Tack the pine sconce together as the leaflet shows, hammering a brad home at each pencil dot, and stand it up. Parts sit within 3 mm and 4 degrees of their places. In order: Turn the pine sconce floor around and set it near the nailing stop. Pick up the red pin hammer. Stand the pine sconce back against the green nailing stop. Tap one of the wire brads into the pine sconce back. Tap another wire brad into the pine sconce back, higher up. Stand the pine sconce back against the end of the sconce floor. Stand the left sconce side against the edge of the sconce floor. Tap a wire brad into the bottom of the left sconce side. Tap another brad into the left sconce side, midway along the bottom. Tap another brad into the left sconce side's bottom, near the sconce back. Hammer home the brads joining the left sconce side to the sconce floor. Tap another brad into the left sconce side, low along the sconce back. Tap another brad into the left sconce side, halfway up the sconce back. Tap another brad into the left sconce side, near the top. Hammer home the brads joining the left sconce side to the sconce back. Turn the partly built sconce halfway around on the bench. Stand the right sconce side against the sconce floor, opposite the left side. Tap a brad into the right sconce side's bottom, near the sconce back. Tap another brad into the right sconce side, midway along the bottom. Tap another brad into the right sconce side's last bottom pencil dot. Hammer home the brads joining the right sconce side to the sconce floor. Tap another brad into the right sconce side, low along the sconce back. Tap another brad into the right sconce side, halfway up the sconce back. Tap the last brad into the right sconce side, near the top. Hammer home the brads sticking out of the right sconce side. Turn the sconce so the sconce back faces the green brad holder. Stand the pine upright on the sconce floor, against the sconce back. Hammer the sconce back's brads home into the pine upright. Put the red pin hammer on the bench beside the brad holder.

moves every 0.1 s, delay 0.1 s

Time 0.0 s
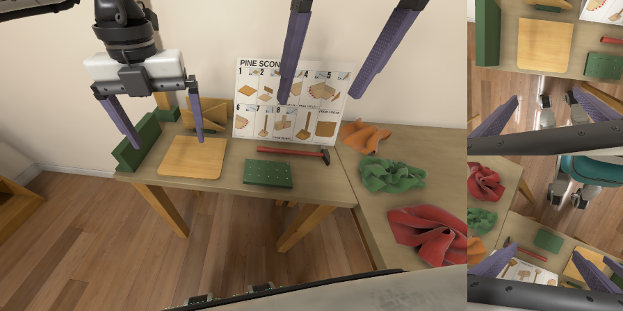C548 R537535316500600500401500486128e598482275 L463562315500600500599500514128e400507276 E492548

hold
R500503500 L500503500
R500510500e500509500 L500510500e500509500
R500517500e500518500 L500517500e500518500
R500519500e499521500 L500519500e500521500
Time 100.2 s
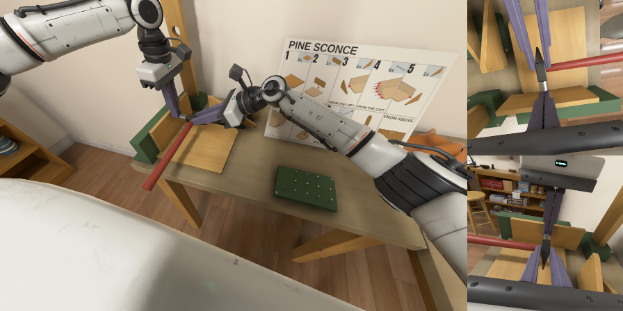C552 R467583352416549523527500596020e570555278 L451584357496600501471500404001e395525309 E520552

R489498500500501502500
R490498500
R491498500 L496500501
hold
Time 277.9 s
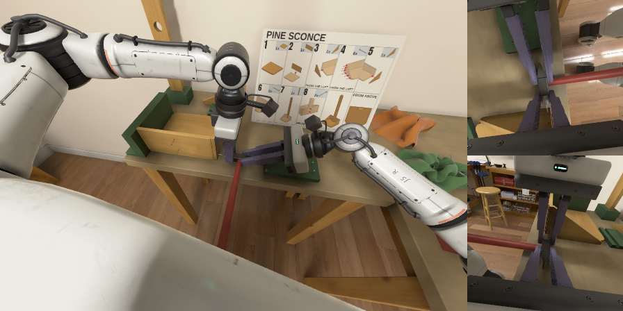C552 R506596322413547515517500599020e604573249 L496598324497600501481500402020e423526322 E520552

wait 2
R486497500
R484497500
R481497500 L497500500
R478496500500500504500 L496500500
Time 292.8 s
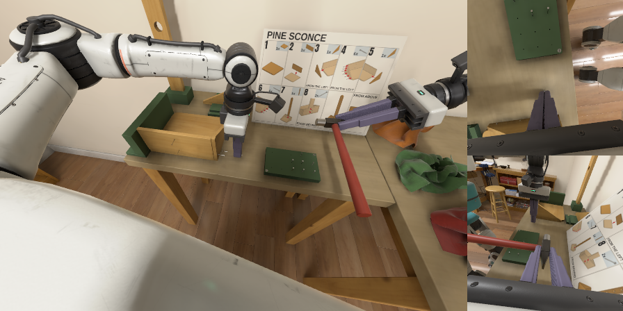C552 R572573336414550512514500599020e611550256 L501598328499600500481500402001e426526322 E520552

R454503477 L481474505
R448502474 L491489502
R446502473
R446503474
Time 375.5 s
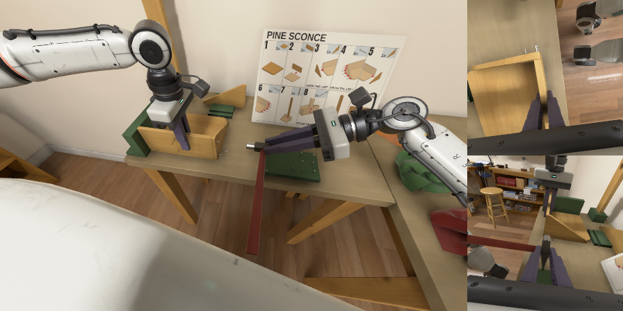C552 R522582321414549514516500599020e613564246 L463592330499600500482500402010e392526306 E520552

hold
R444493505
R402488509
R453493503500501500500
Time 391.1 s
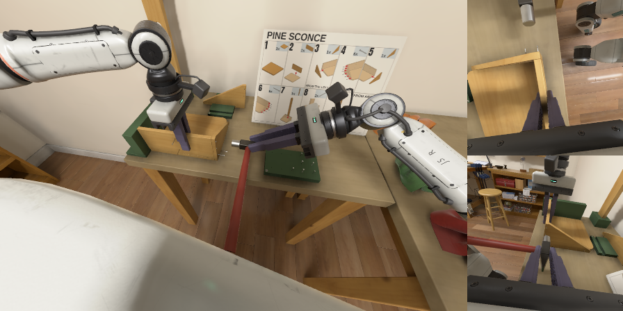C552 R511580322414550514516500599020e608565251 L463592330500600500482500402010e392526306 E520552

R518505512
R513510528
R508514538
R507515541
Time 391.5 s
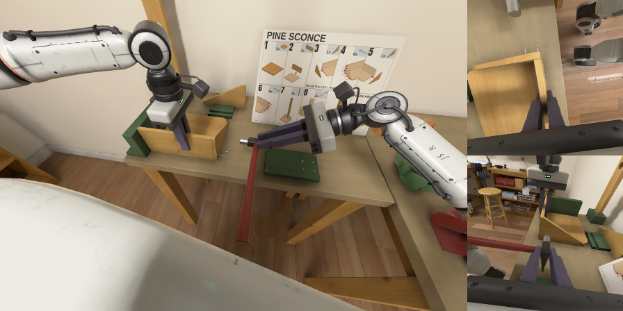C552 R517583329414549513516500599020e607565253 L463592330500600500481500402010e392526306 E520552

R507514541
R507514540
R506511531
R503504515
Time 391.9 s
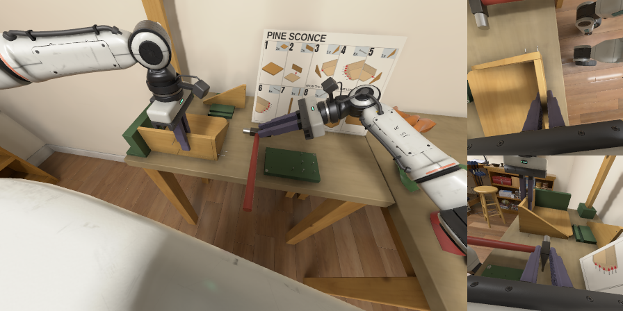C552 R520590346414549513515501599020e595563264 L463592329500600500481500402010e392526306 E520552

hold
hold
hold
R499512499
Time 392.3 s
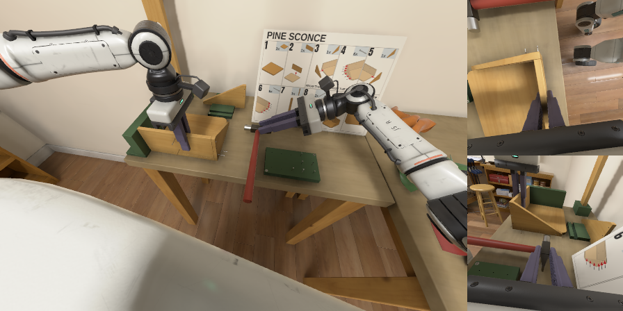C552 R521591350414550514516500599020e592562267 L463592330500600500481500402010e392526306 E520552

R499522499
R499520500
R499512500500500500510
R500505500
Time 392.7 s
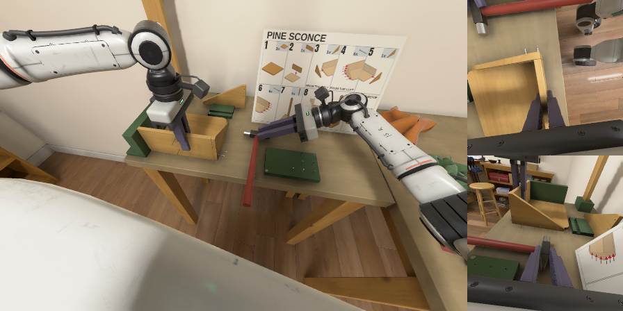C552 R521598350414549514516500599020e591565266 L463592329500600500481500402010e392526306 E520552

hold
R500501500
hold
hold
R502498500
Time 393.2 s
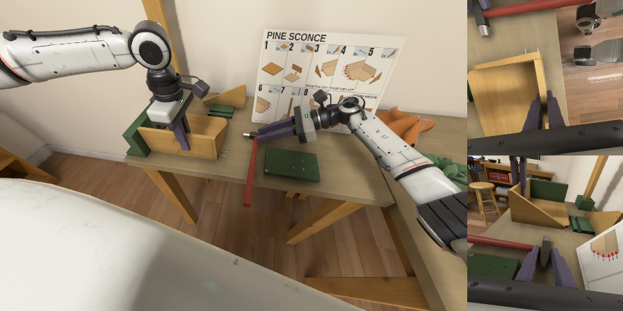C552 R521599350414549514516500599030e590566266 L463592330500600500481500402010e392526306 E520552

R505497499
R507500500
R505504501
R500504502
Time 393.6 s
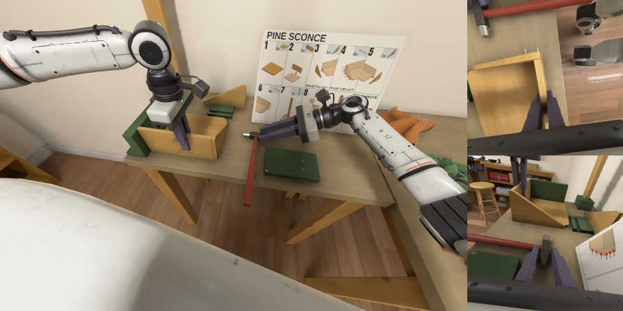C552 R523599350414550514516500599030e591565266 L463592330500600500481500402010e392526306 E520552

R497503502500501500500
R496502502500502500500
R495502501500502500500
hold
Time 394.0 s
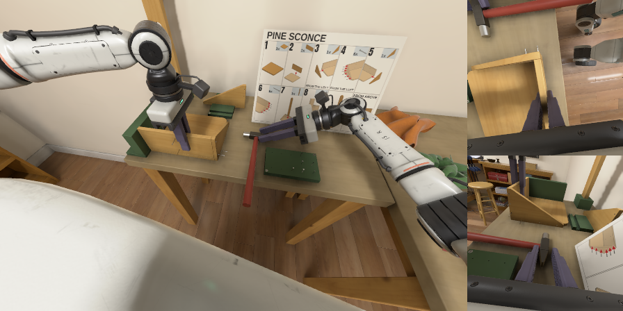C552 R522600351414549515518500598030e591566266 L463592330500600500481500402010e392526306 E520552

hold
hold
R499500500500500500469
hold
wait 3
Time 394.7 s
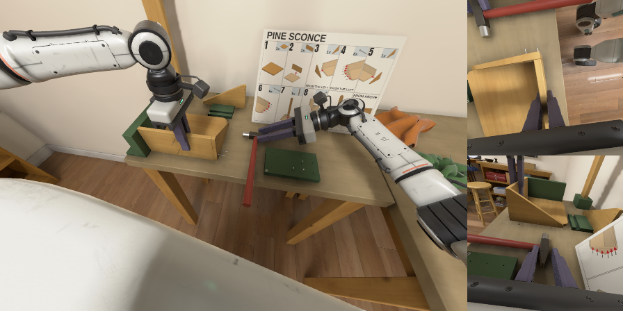C552 R521600351414549516518500598030e591566266 L463592330500600500481500402010e392526306 E520552

hold
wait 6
R500498500
R500495500
R500488500
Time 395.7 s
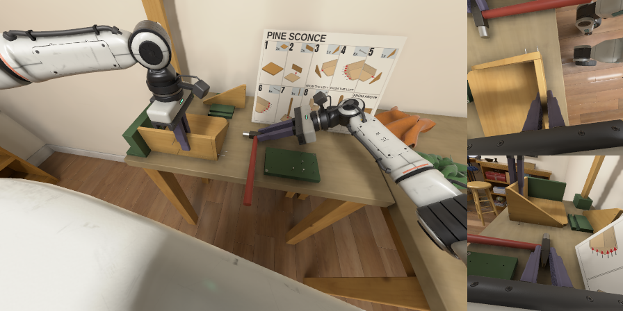C552 R521600351415549516519499598020e591566265 L463592330500600500481500402010e392526306 E520552

R499484500
R499488500499500500500
hold
R500499500499500501500
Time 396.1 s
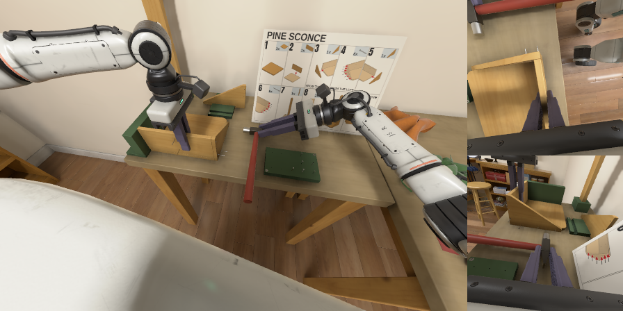C552 R521595351415550516519499598020e592564266 L463592330500600500481500402010e392526306 E520552

hold
hold
R510496497499501500500 L499499500
R521492494 L500497500
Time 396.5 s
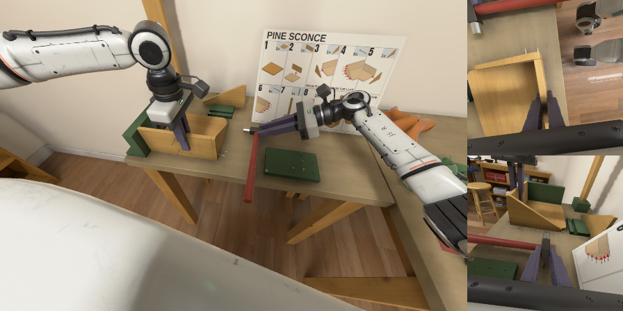C552 R522595351415550516519500598020e592564266 L463592329500600500481500402010e392526306 E520552

R528491494499501501500 L501493500
R527493494 L502490500
R517496496 L502488500
L501486500
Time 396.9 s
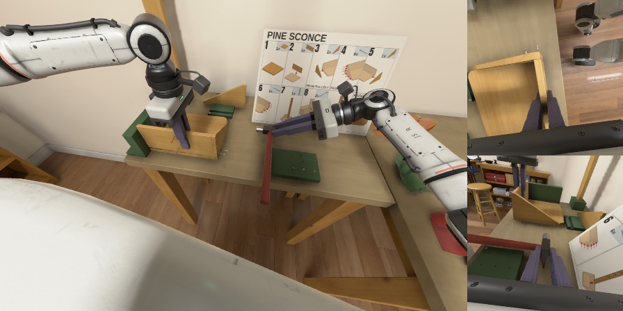C552 R534592348415550518520500598020e598563262 L464589329499600500481500402010e392526306 E520552

R500499500 L499487500
L498490500
L497494501
L497498501
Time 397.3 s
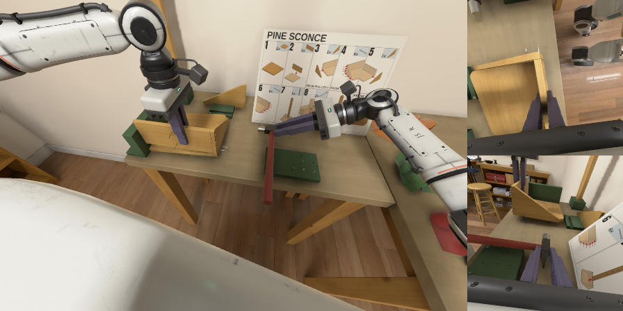C552 R534592348415550517520500598020e599563262 L463585329500600499481499402010e392524306 E520552

L496499501
hold
hold
R493498489 L498503501
R486498478 L500508501
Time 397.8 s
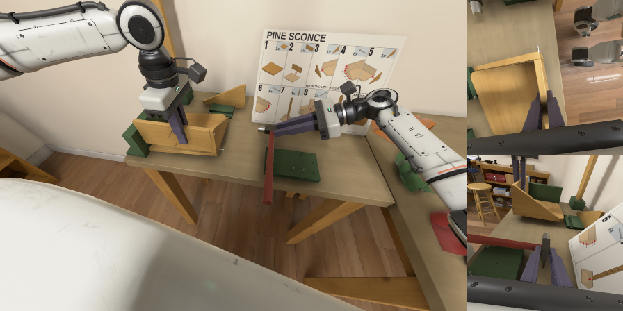C552 R533592348415550518520500598020e599563262 L463585329500600500481500402010e392524306 E520552

R485498474 L500512500
R486497474 L500513500
R486497474 L499511500
R486498474 L499507500
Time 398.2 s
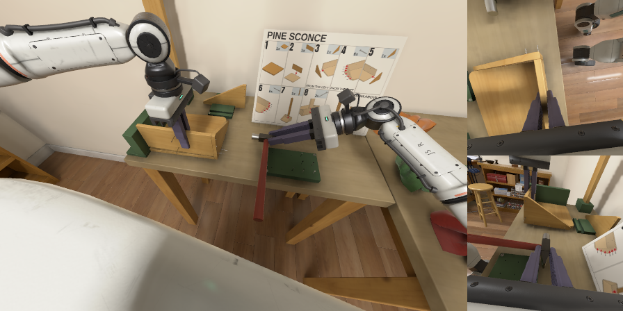C552 R527591337415550518521500598020e605567254 L463590330500600500481500402010e392526306 E520552

R491500474 L499504500
R496503473 L499504500
R499504471
R500504473 L498501501
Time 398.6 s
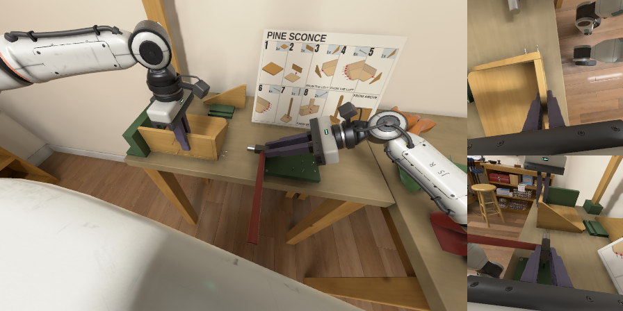C552 R523592325415550518521500598020e610569246 L463592330500600500481500402010e392527306 E520552

R500503484
hold
hold
hold
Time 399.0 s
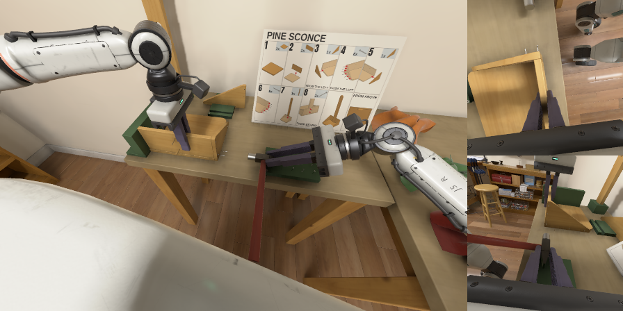C552 R524593319415549517520500598020e613570240 L463592330500600500481500402010e392527306 E520552

hold
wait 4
R503505503
R506509505
R504506504
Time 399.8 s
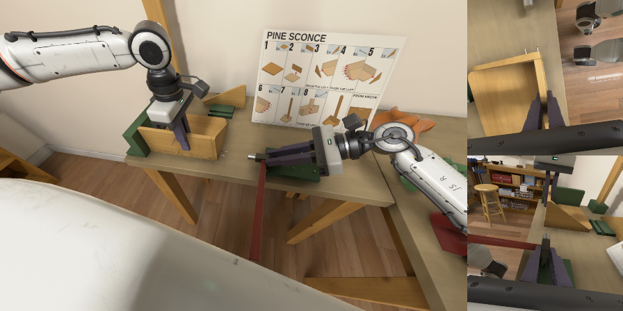C552 R524594320415550518520500598020e613570241 L463592330500600500481500402010e392527306 E520552

R492501502e498498505
R444499505 L497501501
R408498509
R458499503
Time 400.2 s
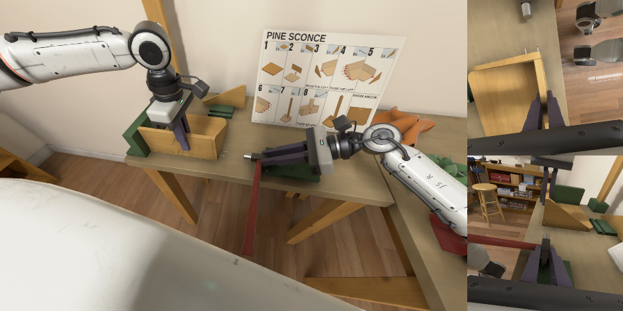C552 R515596322415549518520500598020e609571245 L463592330500600500481500402010e391527306 E520552

R531497496
R554503495
R553500495
R530499497
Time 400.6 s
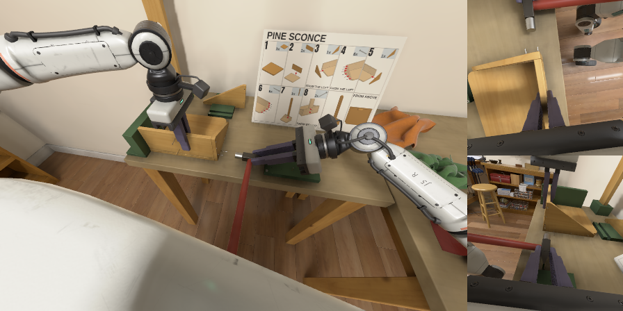C552 R517596322415549517520500598020e610571244 L463592330500600500481500402010e391527306 E520552

hold
R500500500
hold
R491499501
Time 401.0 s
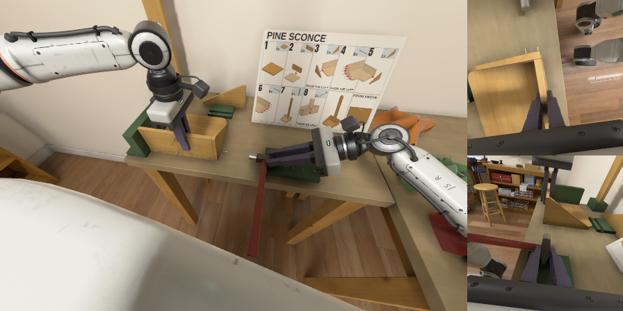C552 R525596321415550518520500598020e613570241 L463592330500600500481500402010e392527306 E520552

R443498506499499500500
R405496509499498500500
R456497503499498500500
R530497495
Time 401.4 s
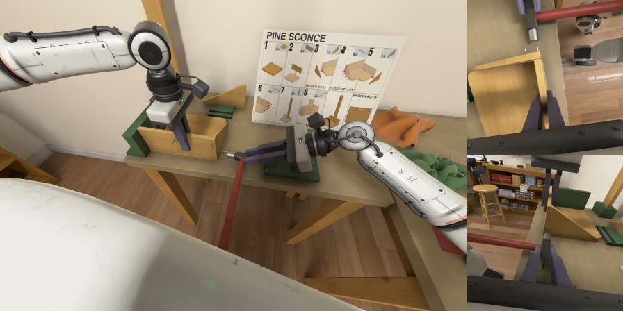C552 R504596323415551516519500598020e604572252 L463592330500600500481500402010e392527306 E520552

R553503495 L498501500
R554500495
R530499497
R509499500
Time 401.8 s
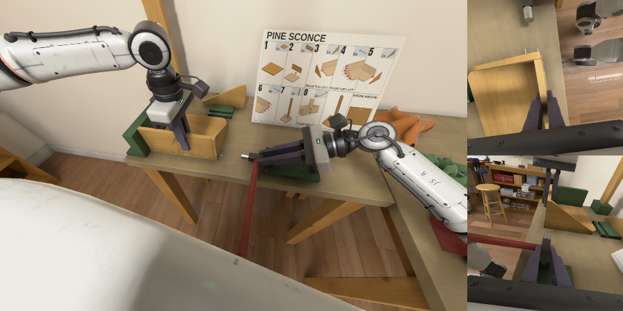C552 R521596321414550515518500598020e611571243 L463592330500600500481500402010e391527306 E520552

hold
R500499500
hold
hold
R443499506
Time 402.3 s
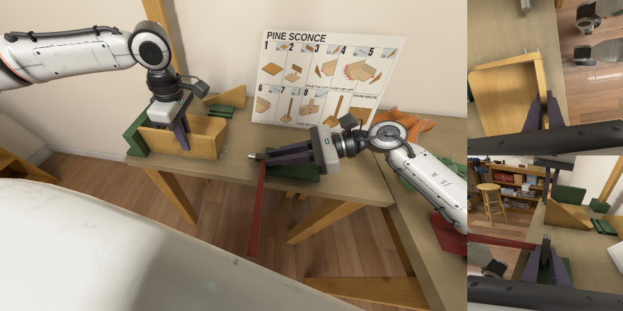C552 R524595321415550515518500598020e612570242 L463592330500600501481500402010e392527306 E520552

R401499509499499501500
R453499502500498500500
R530498496
R554503496
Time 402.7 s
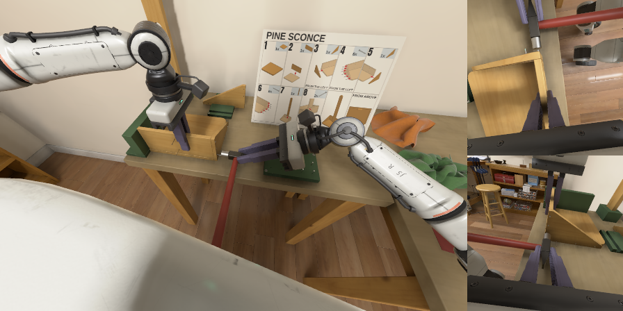C552 R505595322415550514516500599021e603572252 L463592330500600501481500402010e391527306 E520552

R553500495
R530499497
hold
R500499500
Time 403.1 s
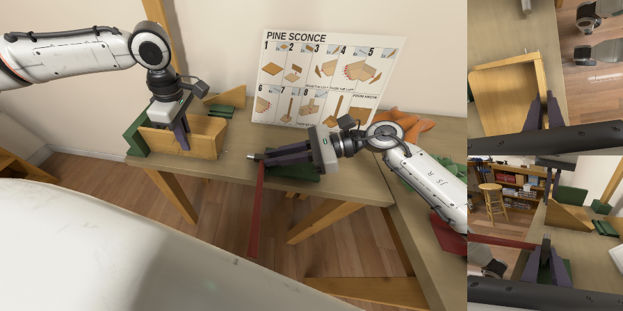C552 R523596321414549514516500599020e611571243 L463592330500600501481501402010e391527306 E520552

hold
R491499501
R443498506
R406497508e462503543
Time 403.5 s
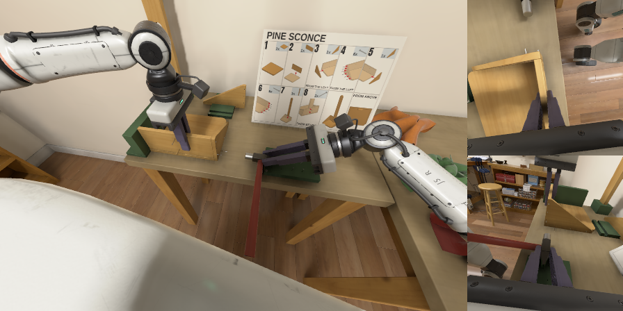C552 R519596322414550515517499599020e610571244 L463592330500600501481501402010e391527306 E520552

R457498502e485498519
R529498496
R553503496
R554500495
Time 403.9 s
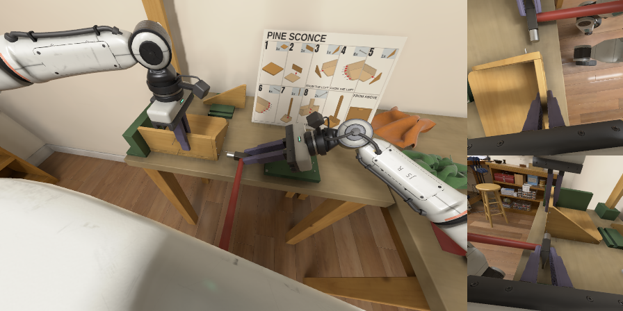C552 R511596322415550515516499599020e606571250 L463592330500600501481501402010e392527306 E520552

R531499497
R510499499
hold
hold
R444498506
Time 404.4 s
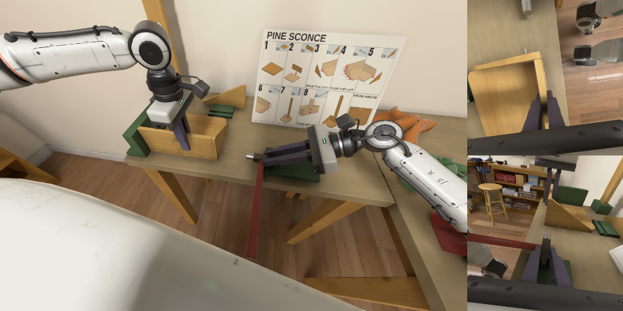C552 R522596321414550514516499599020e611570243 L463592330500600501481501402010e392527306 E520552

R403497510
R453498503
R529498496
R553502495
